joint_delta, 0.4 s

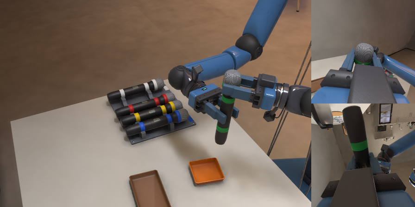R joints -5 25 72 86 -89 93, 575 48 249, -6 100 -6, -99 -7 -8, 38. L joints -2 2 116 74 -49 -60, 573 35 349, 65 -75 12, -75 -66 -2, 48. Torso joints 705. Base. Camera 1148 652 916, -39 -70 -60, -85 52 -5

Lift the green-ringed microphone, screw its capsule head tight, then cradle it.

R500502497501496500490 L503504504496490509490 B500500500
